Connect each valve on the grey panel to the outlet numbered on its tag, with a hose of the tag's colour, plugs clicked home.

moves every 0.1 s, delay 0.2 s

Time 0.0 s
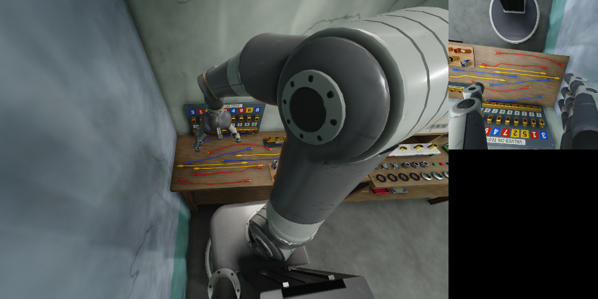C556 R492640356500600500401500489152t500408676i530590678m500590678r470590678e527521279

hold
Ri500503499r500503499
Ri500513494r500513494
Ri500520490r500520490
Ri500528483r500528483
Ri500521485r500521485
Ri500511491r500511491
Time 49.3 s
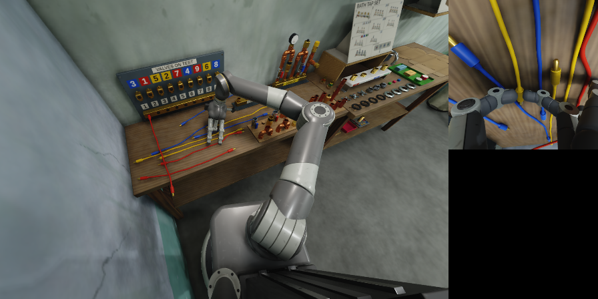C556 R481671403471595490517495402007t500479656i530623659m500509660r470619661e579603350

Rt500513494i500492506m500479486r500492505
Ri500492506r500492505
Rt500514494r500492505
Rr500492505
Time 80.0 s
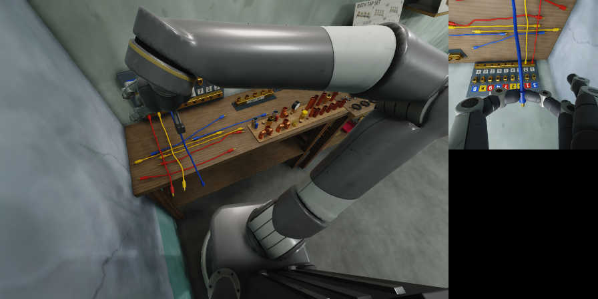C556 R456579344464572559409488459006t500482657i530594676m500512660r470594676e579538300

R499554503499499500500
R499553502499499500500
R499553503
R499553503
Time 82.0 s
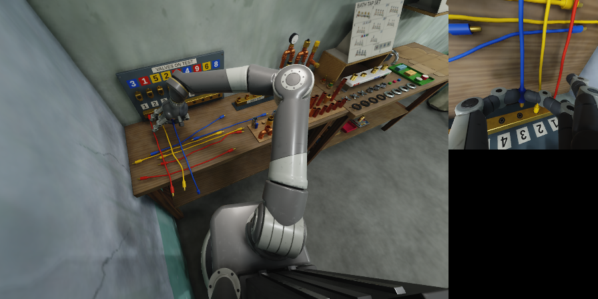C556 R430653398461591514413469461006t500482658i530593677m500512660r470593677e548570349

R497503507t500506497m500488492
Rt500505498m500490494
hold
hold
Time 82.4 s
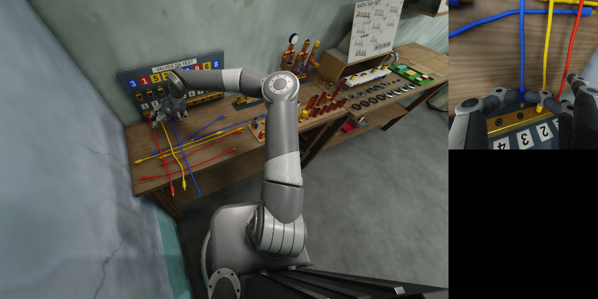C556 R427656404461591511414468461006t500482658i530594677m500512660r470594677e542577354

hold
hold
hold
hold
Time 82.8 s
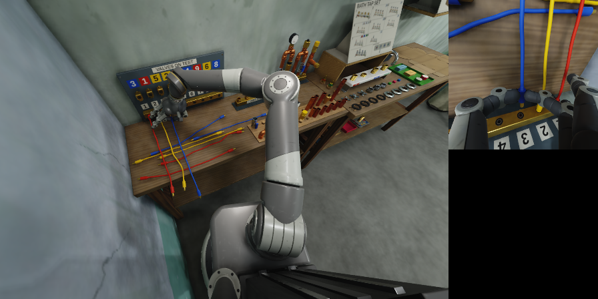C556 R427656404460591512414468461006t500482658i530594677m500512660r470594677e543577354

hold
hold
hold
hold
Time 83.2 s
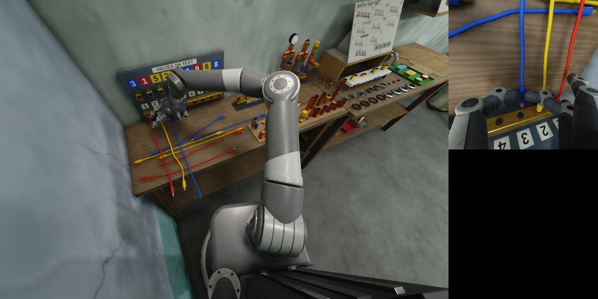C556 R427656404460591512414468461006t500482658i530594677m500512660r470594677e543577354

hold
R496501507497501499500
R492503516495501498500
R489504521495500498500
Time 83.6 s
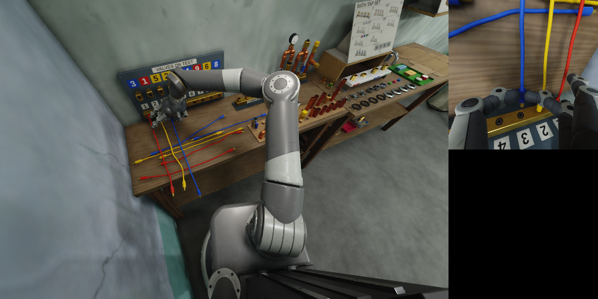C556 R427656404461591511414468461006t500482658i530594677m500512660r470594677e543577354

R489503521496501498500
R491501517
R493500513
R497499510
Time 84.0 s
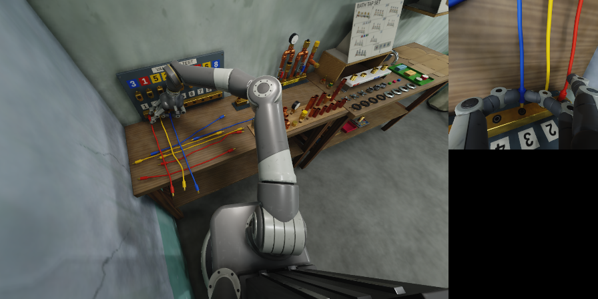C556 R423658413464593505412467465006t500482658i530594677m500512660r470594677e532582356

R498499508502500501500t500506497m500489493
R499499505503501501500t500507497m500487492
R500497503503502501500t500509496m500485491
R500497504t500510495m500483489
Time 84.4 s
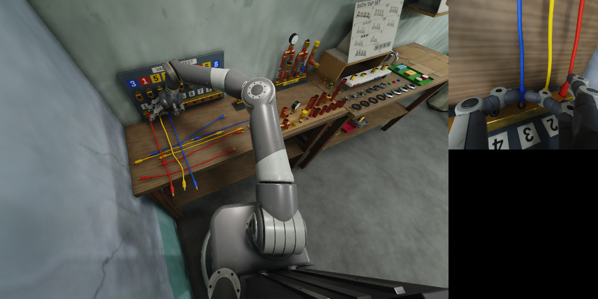C556 R421657416463593506413467464006t500482658i530594677m500512660r470595676e528584357

R498498506t500511494m500481488
R498498507501500500500t500512493m500479486
R498498507
hold
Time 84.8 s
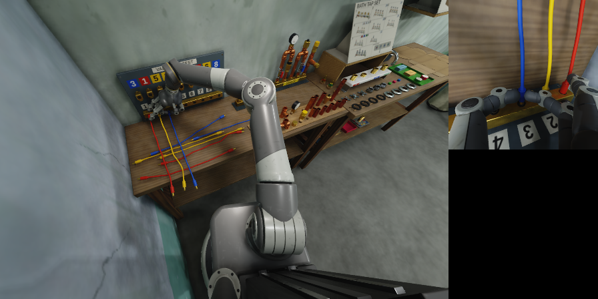C556 R421657418462592508412467465006t500482658i530594677m500512660r470595677e528584357

hold
hold
hold
R500499502t500506497m500489494
R500500501501500501500t500500499m500499500
